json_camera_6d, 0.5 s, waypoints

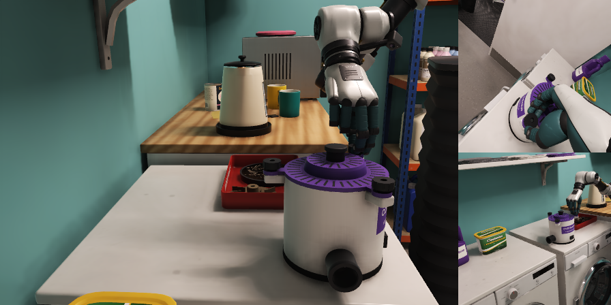R 220 -14 686, 3 96 28, 3 28 -96, 20, tips 15 28 124, 24 63 125, 6 64 125, -10 40 61, -21 40 55. Base. Camera 354, -3 -96 -28
{"arm": {"position": [0.220, -0.014, 0.686], "rotation": [0.999, -0.038, 0.020, 0.030, 0.278, -0.960], "gripper": 0.020, "thumb": [0.015, 0.028, 0.124], "index": [0.024, 0.063, 0.125], "middle": [0.006, 0.064, 0.125], "ring": [-0.010, 0.040, 0.061], "little": [-0.021, 0.040, 0.055]}, "base": [0.000, 0.000, 0.000]}

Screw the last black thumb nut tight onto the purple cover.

{"arm": {"position": [0.221, -0.014, 0.685], "rotation": [0.914, 0.085, -0.396, -0.404, 0.274, -0.873], "gripper": 0.004, "thumb": [0.019, 0.056, 0.114], "index": [0.022, 0.052, 0.121], "middle": [0.006, 0.049, 0.119], "ring": [-0.010, 0.041, 0.058], "little": [-0.021, 0.041, 0.052]}, "base": [0.000, 0.000, 0.000]}
